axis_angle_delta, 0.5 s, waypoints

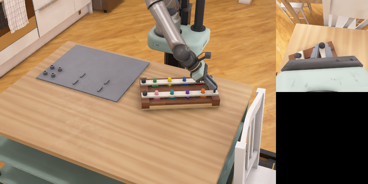R 482 401 91, -16 68 -71, 97 22 -1, 19. Camera 1871 694 1098, -72 -35 -60, -43 90 -1

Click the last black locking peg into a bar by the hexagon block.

position: -0.1 -0.1 -0.4; rotation: -0.98 0.19 0.06 0.6; gripper: 0.0
